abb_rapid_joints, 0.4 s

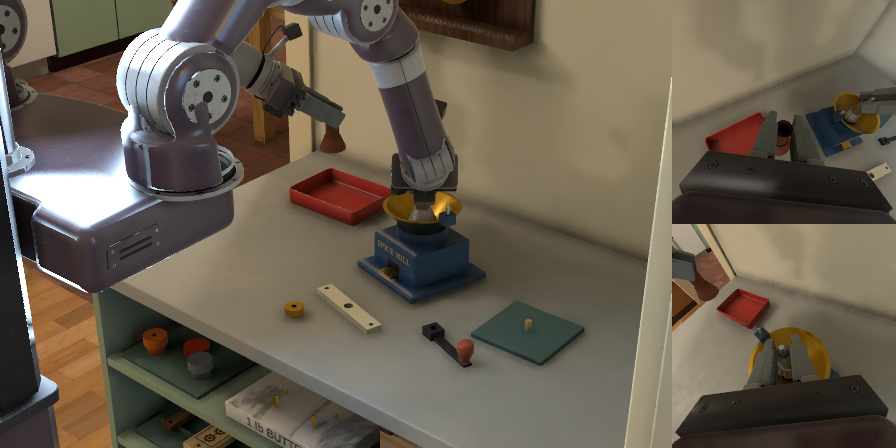R joints 10 42 64 52 -62 -42 -157, 587 -144 158, 66 49 -57, 59 -81 0, 22. L joints 1 52 33 70 118 42 26, 632 72 206, 61 -57 -54, -68 -73 0, 22. Torso joints 821. Base. Camera -704 -1054 896, 68 57 -46, 64 -77 -2
T_ROB_R: MoveAbsJ [9.6,41.9,63.9,52.4,-61.7,-42.0,-156.6], vmax, fine, tool0;
T_ROB_R: g_MoveTo 21.9;
T_ROB_L: MoveAbsJ [1.5,52.4,32.5,70.2,118.2,41.9,26.1], vmax, fine, tool0;
T_ROB_L: g_MoveTo 21.9;
Set_torso [820.8];
Set_base [0.0,0.0,0.0];

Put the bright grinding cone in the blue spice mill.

T_ROB_R: MoveAbsJ [9.7,48.4,63.1,47.9,-60.3,-42.4,-158.3], vmax, fine, tool0;
T_ROB_R: g_MoveTo 0.0;
T_ROB_L: MoveAbsJ [1.4,52.5,32.5,70.1,118.1,41.9,26.2], vmax, fine, tool0;
T_ROB_L: g_MoveTo 1.1;
Set_base [0.0,0.1,0.0];
